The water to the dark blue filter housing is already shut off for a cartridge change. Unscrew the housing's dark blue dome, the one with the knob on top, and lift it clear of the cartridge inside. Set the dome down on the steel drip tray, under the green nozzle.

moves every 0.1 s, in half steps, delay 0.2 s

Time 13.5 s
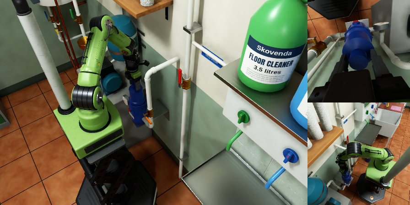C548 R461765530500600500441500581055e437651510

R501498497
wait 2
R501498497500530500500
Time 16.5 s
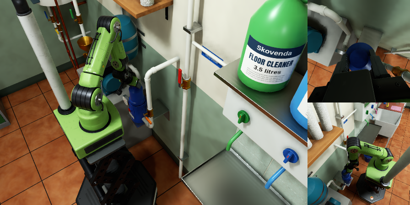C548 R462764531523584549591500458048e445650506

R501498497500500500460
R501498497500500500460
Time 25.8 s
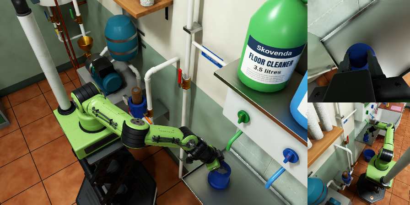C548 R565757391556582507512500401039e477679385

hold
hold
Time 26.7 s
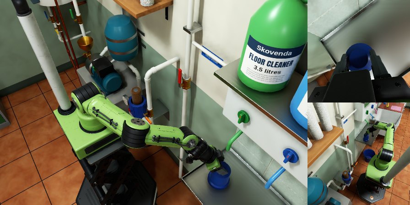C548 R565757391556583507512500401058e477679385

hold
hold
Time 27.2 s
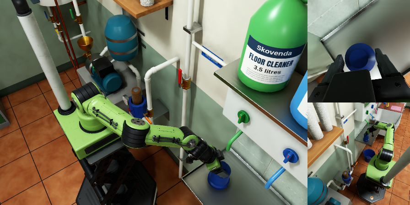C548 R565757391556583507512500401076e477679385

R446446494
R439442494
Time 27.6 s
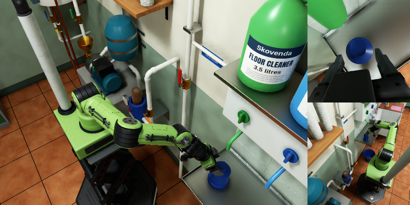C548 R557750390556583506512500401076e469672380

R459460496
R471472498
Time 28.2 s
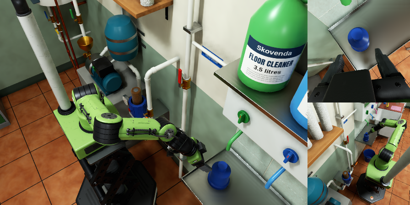C548 R545738389556583507512500401076e457661377

hold
hold
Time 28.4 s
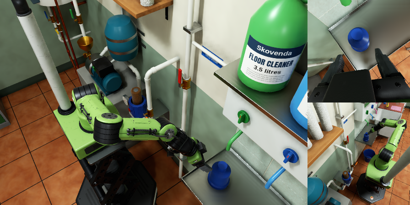C548 R545739389556583507512500401076e457661377

hold
hold
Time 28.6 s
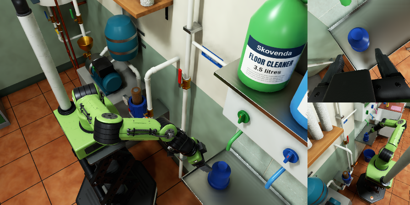C548 R545739389556583507512500401076e457661377

hold
hold
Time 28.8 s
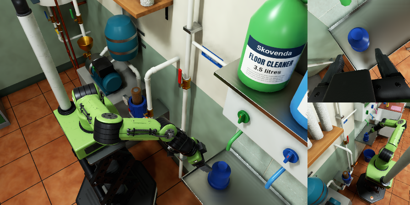C548 R545739389556583507512500401076e457661377

hold
hold
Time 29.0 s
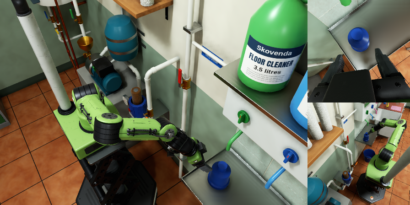C548 R545739389556583507512500401076e457661377

done
